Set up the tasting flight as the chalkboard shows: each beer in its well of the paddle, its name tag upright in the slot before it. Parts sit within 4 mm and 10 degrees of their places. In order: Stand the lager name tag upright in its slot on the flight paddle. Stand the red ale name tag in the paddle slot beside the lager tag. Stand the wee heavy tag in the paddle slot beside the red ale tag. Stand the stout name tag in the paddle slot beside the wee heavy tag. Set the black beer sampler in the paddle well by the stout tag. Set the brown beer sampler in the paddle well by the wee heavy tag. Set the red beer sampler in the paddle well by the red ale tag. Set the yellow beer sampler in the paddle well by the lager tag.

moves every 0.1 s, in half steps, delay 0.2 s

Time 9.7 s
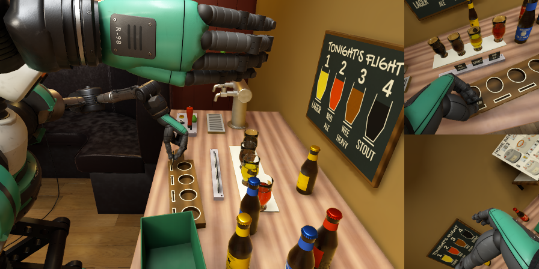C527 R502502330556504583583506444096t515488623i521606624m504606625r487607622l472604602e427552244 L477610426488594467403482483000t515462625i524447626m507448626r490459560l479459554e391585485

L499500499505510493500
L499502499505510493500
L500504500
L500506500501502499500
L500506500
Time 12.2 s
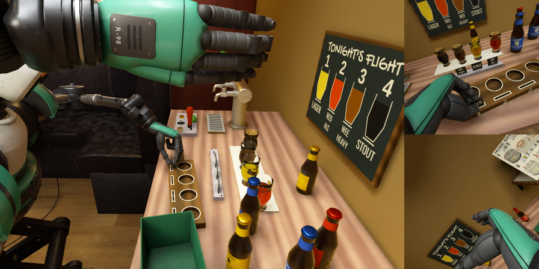C527 R502502330556504583583506444096t515488623i521606624m504606625r487607622l472604602e427552244 L475615427514592462401510487003t516463625i524445626m507446626r490459560l479459554e373584488

Lt500508499i500491499m500489499r500500502l500502503
Lt500505499m500492499
Li500496500r500500502l501501503
Lr500500502l500500502
L500494500
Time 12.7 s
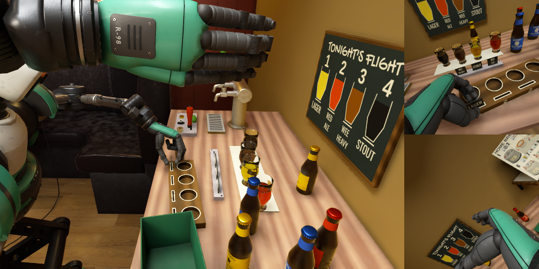C527 R502502330556504583583506444096t515488623i521606624m504606625r487607622l472604602e427552244 L475615427514592462401509487019t515470624i524436625m507436625r491459561l479461556e373584488

L500484500r499500502l500500502
L501468499r499500502
L504446496499500501500
L518436487500502503500r500500502
L545448470498504504500
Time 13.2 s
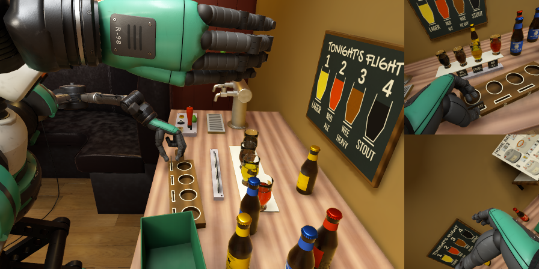C527 R502502330556504583583506444096t515488623i521606624m504606625r487607622l472604602e427552244 L476610427513592462401509487020t515470624i524436625m507436625r490459565l479461559e374583488

L572468454497506506500r500501501e609520471
L585484445498508507500
L586496443498508507500
L583506443497508506500
L582512444496508504500
